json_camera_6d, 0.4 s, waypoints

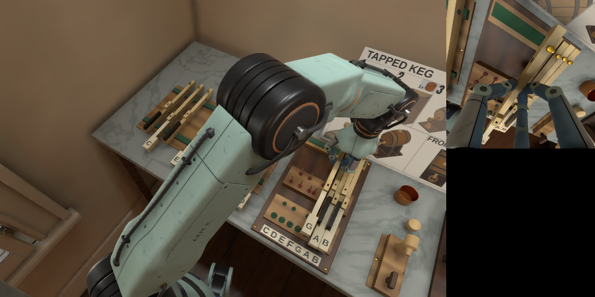R 323 39 747, -3 56 83, 84 46 -28, 6, tips 0 -15 145, 5 7 143, -5 7 143. Base. Camera 743, -2 -55 -84
{"arm": {"position": [0.323, 0.039, 0.747], "rotation": [0.538, -0.689, 0.485, 0.842, 0.462, -0.278], "gripper": 0.006, "thumb": [0.000, -0.015, 0.145], "index": [0.005, 0.007, 0.143], "middle": [-0.005, 0.007, 0.143]}, "base": [0.000, 0.000, 0.000]}

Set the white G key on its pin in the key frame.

{"arm": {"position": [0.331, 0.045, 0.746], "rotation": [0.538, -0.690, 0.484, 0.842, 0.458, -0.284], "gripper": 0.012, "thumb": [0.000, 0.008, 0.132], "index": [-0.015, -0.009, 0.126], "middle": [0.015, -0.008, 0.125]}, "base": [0.000, 0.000, 0.000]}
